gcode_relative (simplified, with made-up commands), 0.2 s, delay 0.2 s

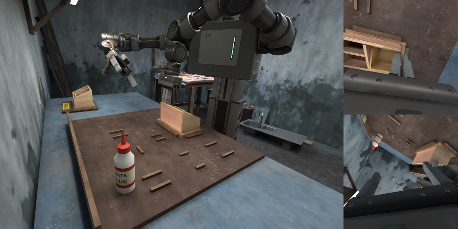R 567 -183 201, 22 84 -50, -78 -16 -61, 104. L 460 -66 100, 20 -6 -98, -29 -96 0, 5. Base. Camera 990 380 292, -75 -57 -33, -62 78 5

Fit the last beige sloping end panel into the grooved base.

T2 G91 G1 X-0.3 Y-0.3 Z0.6 A0.0 B0.0 C0.0 S0.0
